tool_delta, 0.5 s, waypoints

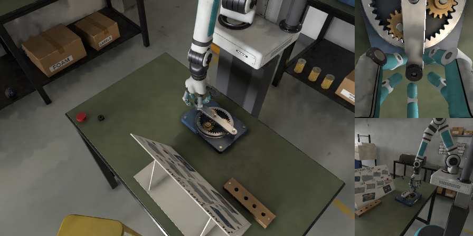R 60 900 749, 0 100 0, -98 0 22, 47, tips 0 -31 146, 33 -10 147, 20 24 147, -21 24 147, -28 -8 147. Base. Camera 1839, -3 81 59, 100 3 0

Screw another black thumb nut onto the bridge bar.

R506521470500500488498t500501500i496500500m499499500r502500500l501499500 B500500500
